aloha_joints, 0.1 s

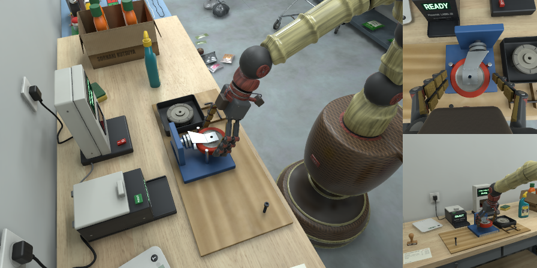R joints 0 2 28 86 1 39 0, 696 0 83, 42 0 -91, -1 -100 -1, 115. Torso joints 48. Camera 890 508 754, -19 -61 -77, -94 33 -3
[0.003, 0.031, 0.483, 1.500, 0.010, 0.686, 0.003, 0.87, 0.048]

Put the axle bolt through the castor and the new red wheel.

[0.004, 0.015, 0.475, 1.506, 0.010, 0.703, 0.003, 0.87, 0.048]
